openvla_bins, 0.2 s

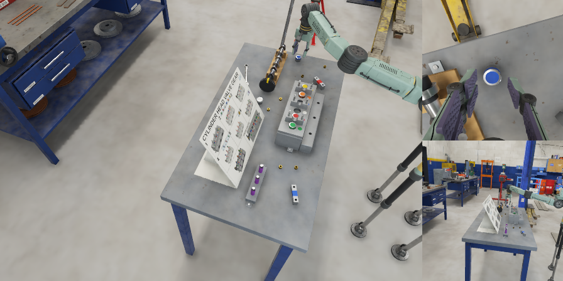R 493 -491 1668, 3 60 80, 80 47 -38, 46. Base. Camera 1107, -3 -60 -80

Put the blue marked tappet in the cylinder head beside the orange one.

128 134 137 128 128 128 98 128 128 128
